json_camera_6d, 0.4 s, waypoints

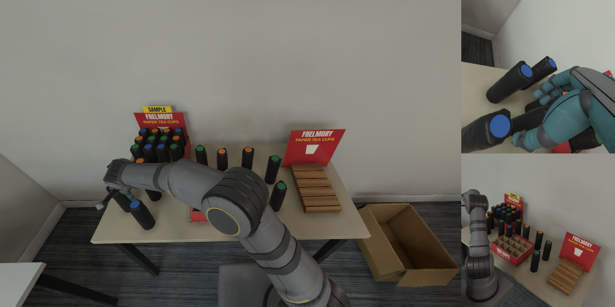R -349 132 632, -1 69 73, -71 -51 48, 52, tips 12 7 105, 17 72 106, 4 71 106. Base. Camera 1541, 0 -70 -71
{"arm": {"position": [-0.349, 0.132, 0.632], "rotation": [-0.700, 0.514, -0.496, -0.714, -0.513, 0.476], "gripper": 0.052, "thumb": [0.012, 0.007, 0.105], "index": [0.017, 0.072, 0.106], "middle": [0.004, 0.071, 0.106]}, "base": [0.000, 0.000, 0.000]}

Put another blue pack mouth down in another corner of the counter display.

{"arm": {"position": [-0.351, 0.176, 0.669], "rotation": [-0.691, 0.516, -0.506, -0.723, -0.494, 0.484], "gripper": 0.052, "thumb": [0.013, 0.007, 0.105], "index": [0.018, 0.072, 0.106], "middle": [0.004, 0.072, 0.106]}, "base": [0.000, 0.000, 0.000]}
